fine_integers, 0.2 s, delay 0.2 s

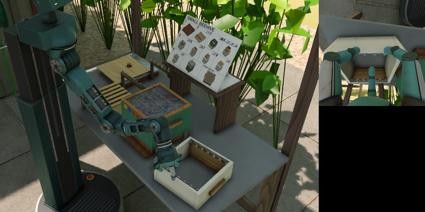R 622 17 148, 4 19 -98, -75 66 10, 67, tips 0 -42 152, 36 21 153, -36 21 152. Base. Camera 1170 -960 1360, -42 67 -61, 84 53 1
62184,1748,14828,-12257,27520,2411,6663,0,-4165,15242,3606,2082,15266,-3598,2077,15247,0,0,0

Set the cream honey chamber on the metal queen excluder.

61903,1609,15045,-12240,27483,2383,6666,0,-4150,15238,3600,2074,15259,-3607,2078,15241,2528,32,286
